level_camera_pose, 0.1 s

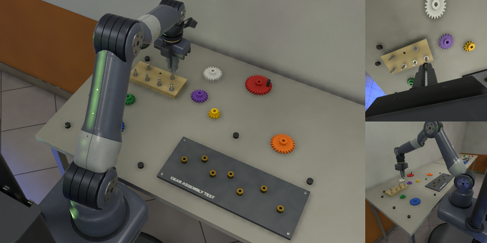R -32 1047 1071, 0 100 1, 85 1 -53, 9. Base. Camera 1177, 0 78 62, 100 0 0
R492762518500600501585501447009 B500500500

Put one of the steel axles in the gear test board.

R499760506500600501583500444000
